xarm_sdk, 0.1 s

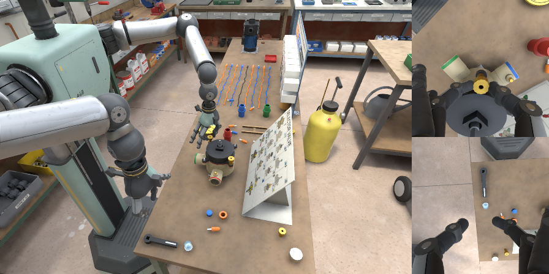R 453 -299 291, 1 0 -100, -1 100 0, 36, tips 0 -28 145, 23 99 133, 0 26 147, -23 101 131. L 518 173 153, -1 -1 -100, 67 74 -1, 19, tips 0 20 144, 23 -87 141, 0 -17 145, -23 -77 145. Base. Camera 722 -619 857, -21 73 -65, 97 23 -5
right.set_servo_cartesian([453.2, -299.0, 291.4, 179.8, 0.3, -179.3])
right.set_gripper_position(244)
right.move_thumb(0.0, -27.9, 144.9)
right.move_index(23.0, 98.7, 132.6)
right.move_middle(0.0, 26.1, 146.7)
right.move_ring(-23.0, 101.0, 130.7)
left.set_servo_cartesian([518.3, 173.3, 152.9, -179.3, 0.1, 137.6])
left.set_gripper_position(130)
left.move_thumb(0.0, 20.5, 143.7)
left.move_index(23.0, -86.7, 141.5)
left.move_middle(0.0, -16.5, 145.3)
left.move_ring(-23.0, -77.4, 145.1)
base.move(0.0, 0.0, 0.0)

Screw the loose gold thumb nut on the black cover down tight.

right.set_servo_cartesian([452.9, -299.3, 291.4, 179.8, 0.3, -179.3])
right.set_gripper_position(243)
right.move_thumb(0.0, -27.6, 144.8)
right.move_index(23.0, 102.8, 128.6)
right.move_middle(0.0, 26.7, 146.7)
right.move_ring(-23.0, 103.2, 128.5)
left.set_servo_cartesian([517.3, 173.0, 155.1, -179.3, 0.0, 127.1])
left.set_gripper_position(30)
left.move_thumb(0.0, -7.9, 130.0)
left.move_index(23.0, -87.0, 141.3)
left.move_middle(0.0, 23.7, 121.1)
left.move_ring(-23.0, -77.5, 145.0)
